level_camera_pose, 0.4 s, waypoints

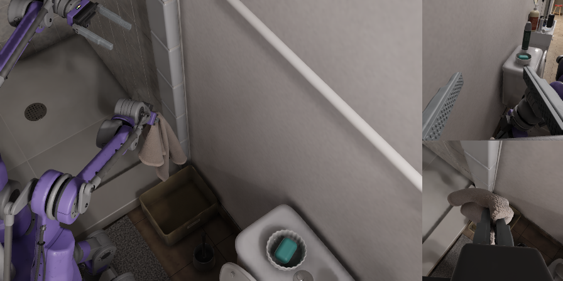R -185 1302 838, 18 87 45, 93 1 -37, 5. L -251 951 885, 86 20 -47, -46 -9 -88, 80. Camera 2138, 0 87 50, 100 0 0
R454825460518587545593501463005 L437738471586520453454491412080

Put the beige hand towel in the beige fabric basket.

R454850459517587545593501463000 L437763472
